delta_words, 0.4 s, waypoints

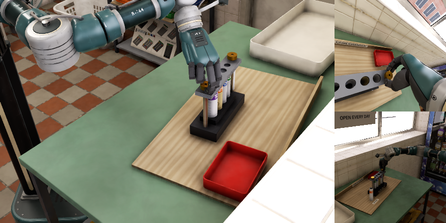R 67 567 836, 0 100 0, 38 0 -93, 26, tips 15 27 124, 24 67 125, 7 68 125, -10 41 66, -21 39 59. Base. Camera 748, -3 61 79, 100 5 0

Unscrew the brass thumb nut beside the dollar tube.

R left 1 down 1 cw 21 tipleft 1 close 9t501508499i499496499m500496499r500500498l500500499 B500500500
